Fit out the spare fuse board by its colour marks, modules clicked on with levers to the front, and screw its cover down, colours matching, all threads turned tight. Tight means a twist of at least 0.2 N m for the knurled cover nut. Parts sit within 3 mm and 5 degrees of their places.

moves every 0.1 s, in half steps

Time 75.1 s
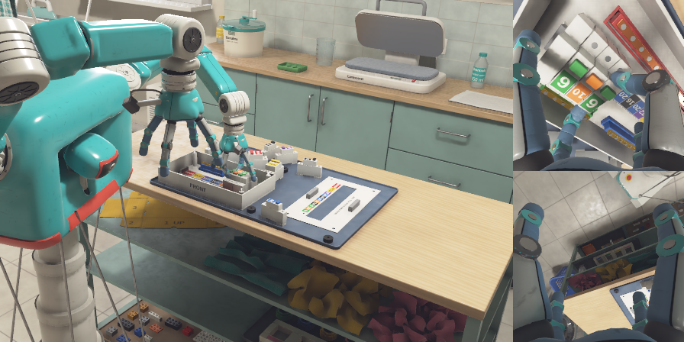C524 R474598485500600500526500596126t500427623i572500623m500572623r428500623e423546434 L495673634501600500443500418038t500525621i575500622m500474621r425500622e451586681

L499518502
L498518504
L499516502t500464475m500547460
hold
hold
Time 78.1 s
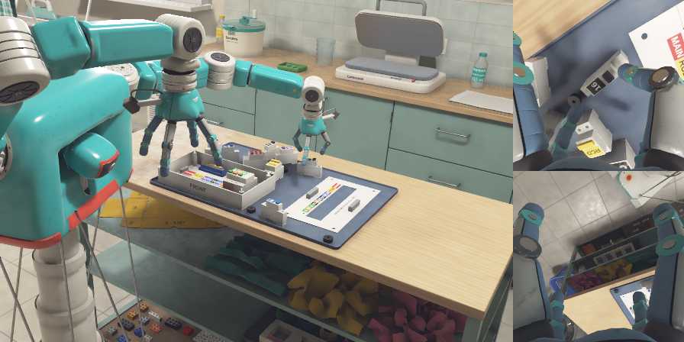C524 R474598485500600500526500596126t500427623i572500623m500572623r428500623e423546434 L557667666507598520594500466056t500535623i593500611m500465623r408500612e482601658

L497512501r498500498
L498532504499502497500t500498500m500502500r496500496
L498540504t500495499i502500498m500507499
L499534502498500499500t500499500i503500497m500501500
L498520499t500493499i502500498m500510498r496500497
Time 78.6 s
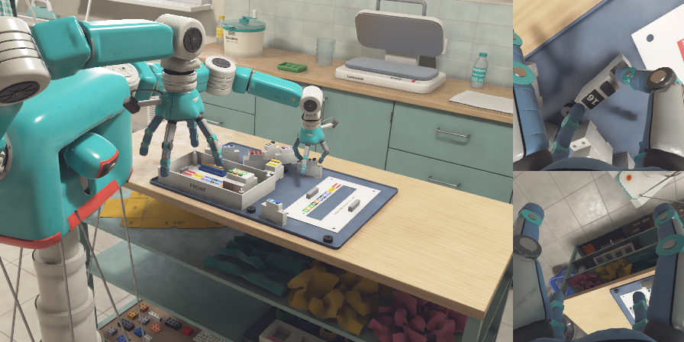C524 R474598485500600500526500596126t500427623i572500623m500572623r428500623e423546434 L557675666508598519594499466050t500532623i593500611m500469623r408500612e482605657

L498506499t500501501i503500497m500498501
hold
Lt500499501m500500501r498500498
Lt500495500m500505500
Lt500494500r499500499
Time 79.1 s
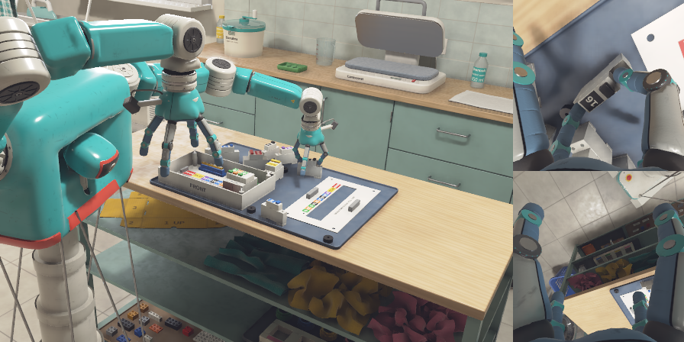C524 R474598485500600500526500596126t500427623i572500623m500572623r428500623e423546434 L557676666508598519594499466044t500528624i593500612m500471623r404500609e482606657

Lt500494500m500505500
Lt500495498m500506498
Lt500479490i502500498m500529486r503500503
Lt500467479i499500501m500543468r505500504
Lt500467478i497500503m500545465r505500504
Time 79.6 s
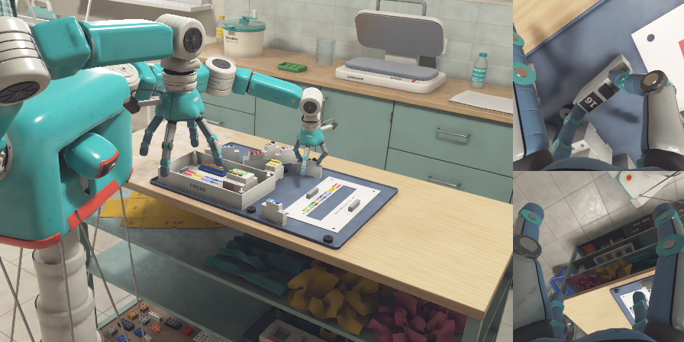C524 R474598485500600500526500596126t500427623i572500623m500572623r428500623e423546434 L557676666508598519594499466038t500525622i591500613m500473623r407500611e482606657

Li496500503r505500504
Lt500468479i495500503m500545465r505500504
Lt500467478i496500503m500546463r505500504
L498494499i495500503m500547462r506500504
L490472497i494500503r505500503
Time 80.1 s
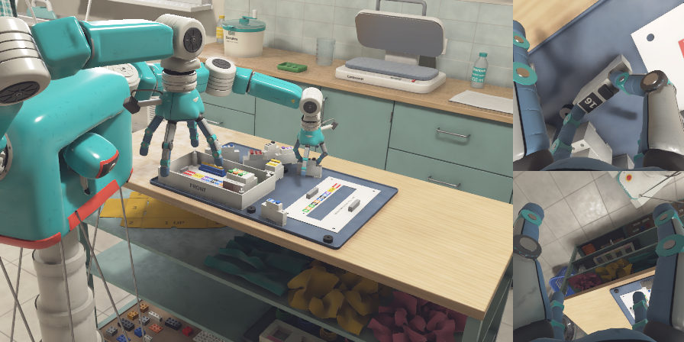C524 R474598485500600500526500596126t500427623i572500623m500572623r428500623e423546434 L557675666508598519594499466038t500524622i585500618m500473623r414500617e482606657

L480446494500502500500i497500502
L462436487500522500500i496500502m500546462r504500502
L440440476500550500500i496500502r504500502
L423448471500566500500i497500501r505500502
L407456463499574502500i497500501r504500502
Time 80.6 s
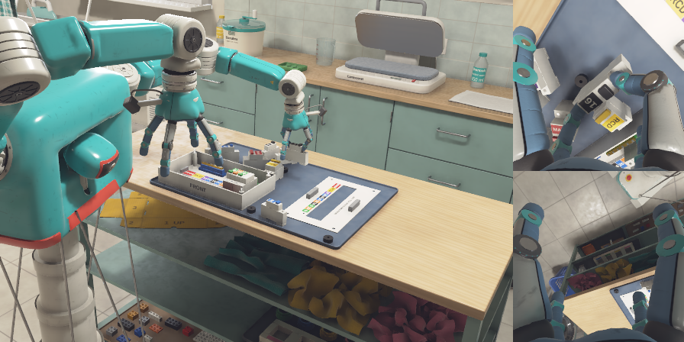C524 R474598485500600500526500596126t500427623i572500623m500572623r428500623e423546434 L543660660515598515574499433038t500524622i579500621m500473623r421500620e469594671

L392464455499582502500i497500501r504500502
L386476454499588502500
L384486454499590502500
L385492452499592502500
L385498452499590502500
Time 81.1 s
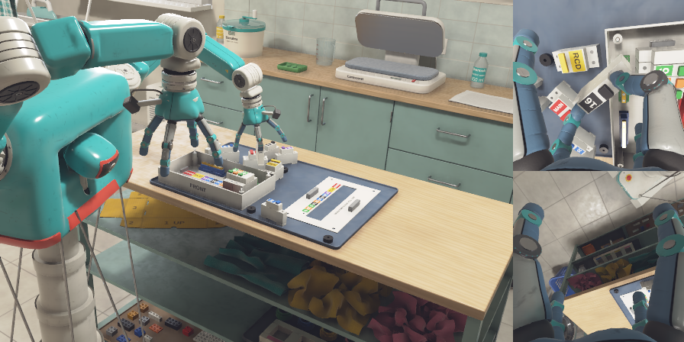C524 R474598485500600500526500596126t500427623i572500623m500572623r428500623e423546434 L512656647521598500500500400038t500524622i576500621m500473623r424500622e445579682

L387500453497588501500
L398500458497582501500e436470505
L420498467499566502500
L447498477499544502500
L476500490
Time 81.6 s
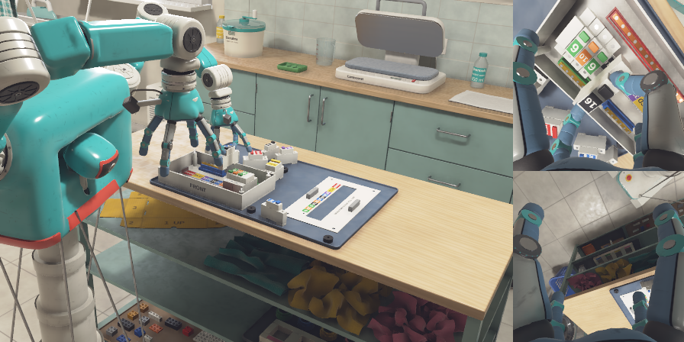C524 R474598485500600500526500596126t500427623i572500623m500572623r428500623e423546434 L490656637517598488444499417038t500524622i576500621m500473623r424500622e430572683

L495498497500504500500
hold
hold
L499514497
L500534496503500499500
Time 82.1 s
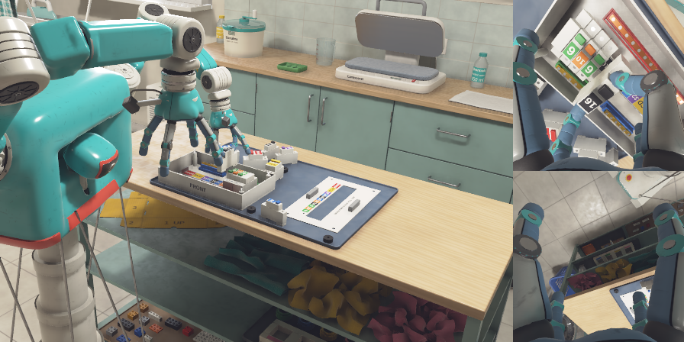C524 R474598485500600500526500596126t500427623i572500623m500572623r428500623e423546434 L490659637517598488443500418038t500524622i576500621m500473623r424500622e431572683

L502550496
L502558496501500498500
L501550498
L500536500
L499524502
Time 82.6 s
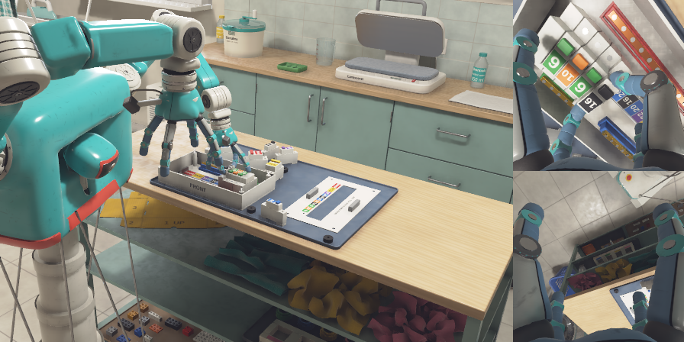C524 R474598485500600500526500596126t500427623i572500623m500572623r428500623e423546434 L491672636517598489443501418038t500524622i576500621m500473623r424500622e439577684

L499518502
L500516500
L497518501
L497518501t500467478m500547460r501500500
L499516502t500465475m500548459
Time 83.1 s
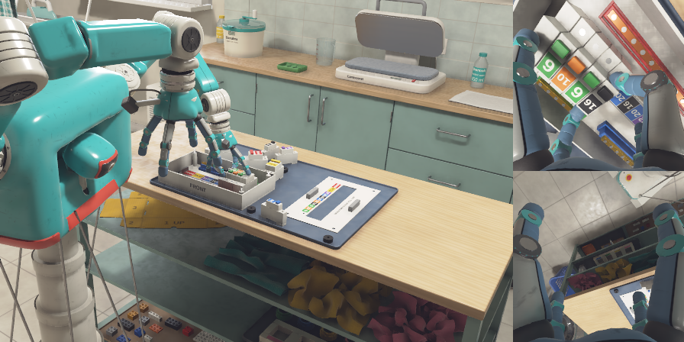C524 R474598484500600500526500596126t500427623i572500623m500572623r428500623e423546434 L491674636519598489443501418038t500524621i576500621m500473622r424500622e440578684

Lt500464474m500549457
hold
hold
L499508502
L499504502t500471482m500542471
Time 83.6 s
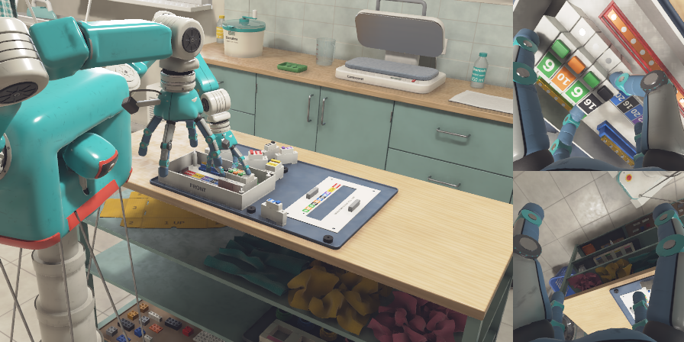C524 R474598484500600500526500596126t500427623i572500623m500572623r428500623e423546434 L491674636518598489443501418037t500524621i576500621m500473622r425500622e440578684

L499500502t500489496m500518494
L499496502t500501500m500500501
L499496502t500502500m500499500
L499492502t500502500m500497500
L497470505t500503499m500497499
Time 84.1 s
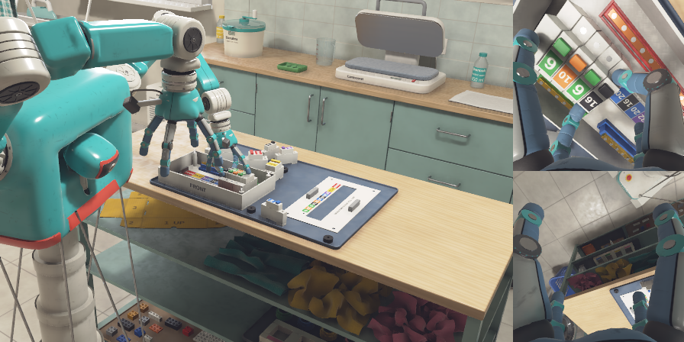C524 R474598485500600500526500596126t500427623i572500623m500572623r428500623e423546434 L491672636517598489443501418044t500528622i576500621m500470623r425500622e439578684

L494450515t500503500i506500497m500496500r494500497
L488458550t500506500i511500494m500495500r489500494
L480478586500498500500t500505501i512500493r485500491
L474492606497496501500t500504501i511500493r486500491
L474498611t500502501i509500493r489500493e445476494
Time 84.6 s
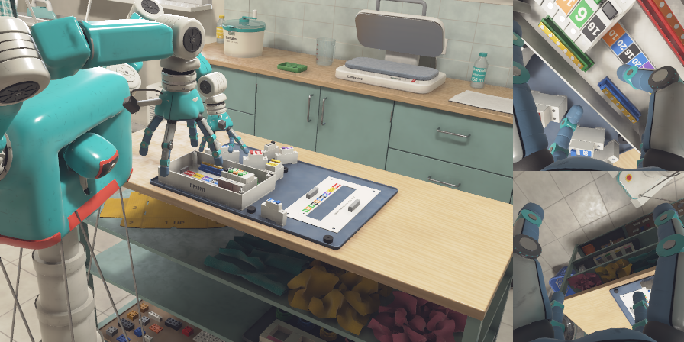C524 R474598485500600500526500596126t500427623i572500623m500572623r428500623e423546434 L486665656517598488445500417055t500534623i589500614m500465623r410500613e425568683

L475500609500498500500i507500495r493500495e454486497
L475500609500498500500i506500496r496500497e465492498
L475502609500498500500e473498500
L473504608500498500500r499500499
L474502606500498500500
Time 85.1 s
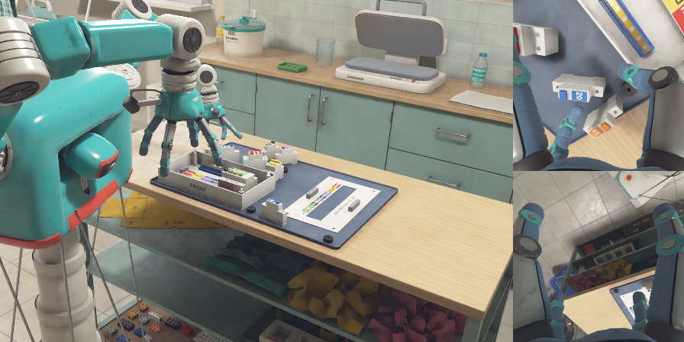C524 R474598485500600500526500596126t500427623i572500623m500572623r428500623e423546434 L480666683518598488447500415056t500535623i595500610m500465623r404500609e416567682

L476502603500498500500i501500499
L481502580i502500498r499500499
L487500556
L494498529502500501500
hold
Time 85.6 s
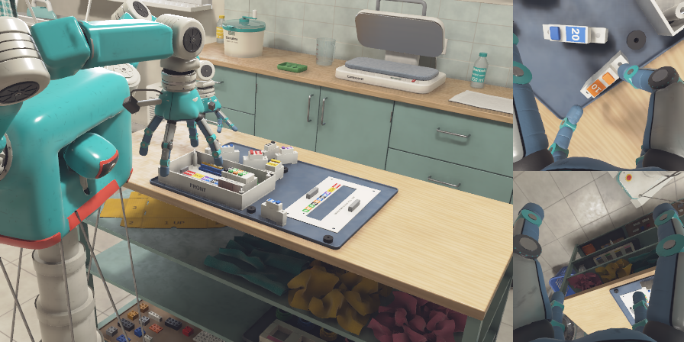C524 R474598485500600500526500596126t500427623i572500623m500572623r428500623e423546434 L476667702518598489448500415056t500535623i595500610m500465623r405500610e415569683

hold
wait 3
L499500502
hold
hold
L498498499
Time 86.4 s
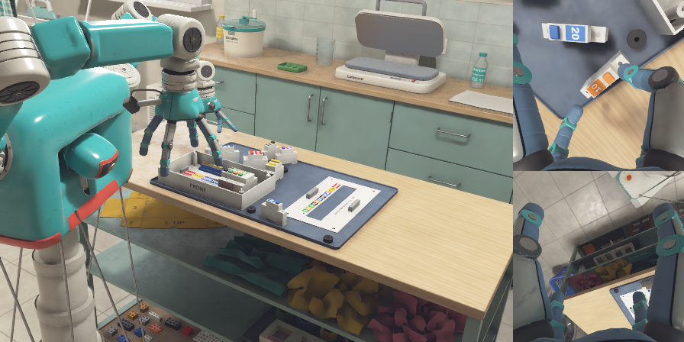C524 R474598485500600500526500596126t500427623i572500623m500572623r428500623e423546434 L476667702517598489448500415056t500535623i595500610m500465623r405500610e415569683

hold
L500500500
L500516500
L499532502t500498500m500502500
L499536502t500493498i501500499m500509498r499500499
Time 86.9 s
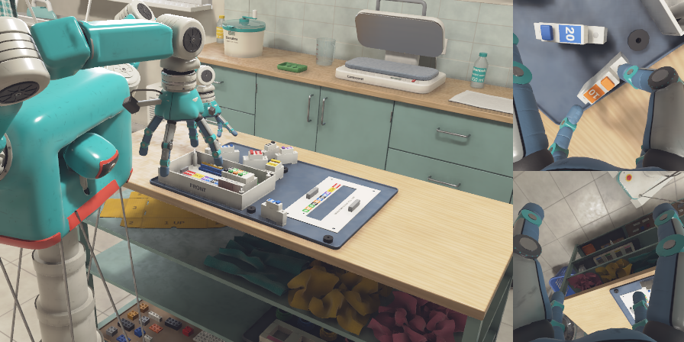C524 R474598485500600500526500596126t500427623i572500623m500572623r428500623e423546434 L476672702517598489448500415055t500534623i595500610m500466623r405500610e417571684

L500528500t500498500i502500498m500502500
L498516499t500492498i501500499m500511497
Lt500502501i503500497m500497501r498500498
Lm500497501
Lt500495499i502500498m500507499
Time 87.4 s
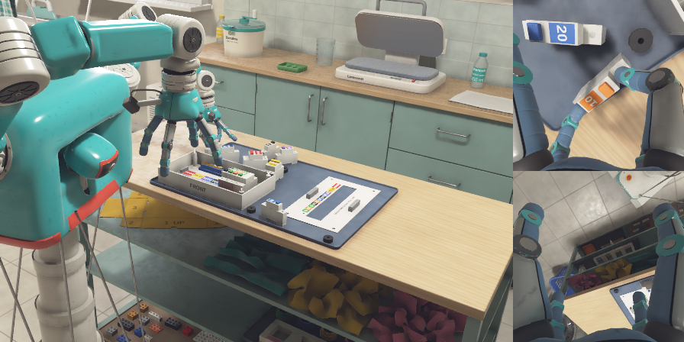C524 R474598485500600500526500596126t500427623i572500623m500572623r428500623e423546434 L476675702518598489448500415049t500531623i594500610m500469623r406500610e420572685

Lt500477490i499500500m500532485r501500500
Lt500464478i497500502m500546466r503500502
Lt500493498i502500498m500511497r498500498
Lt500478489i502500498m500531483r498500498
Lt500466478i501500499m500544464r499500499
Lt500464474i498500502m500546459r503500502
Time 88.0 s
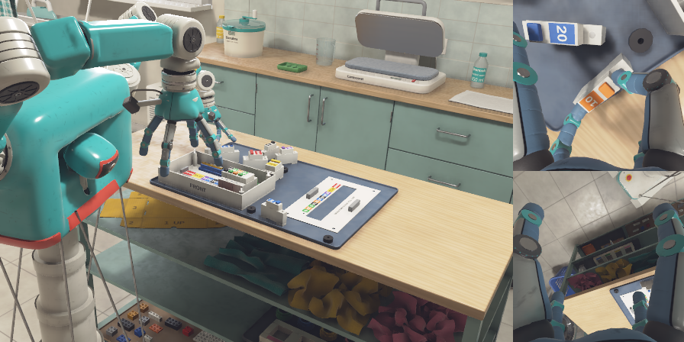C524 R474598485500600500526500596126t500427623i572500623m500572623r428500623e423546434 L476675702518598489448500415038t500526622i590500614m500474622r410500614e420572685

Lt500463474i497500502m500547459r503500502
Li497500502r502500502
Lt500465475m500547458
Li496500502r499500500
L501492498
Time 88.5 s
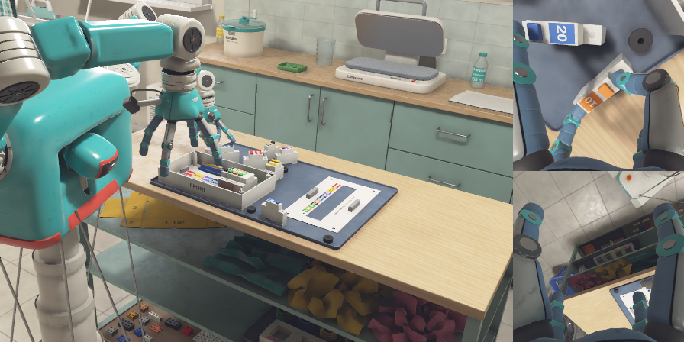C524 R474598485500600500526500596126t500427623i572500623m500572623r428500623e423546434 L476675702517598489448500415038t500525621i586500617m500474622r415500617e420572685

L501472494i496500502
L501448485i495500503r501500500
L504432457i495500503
L509430430e461472484
L512440412500502500500
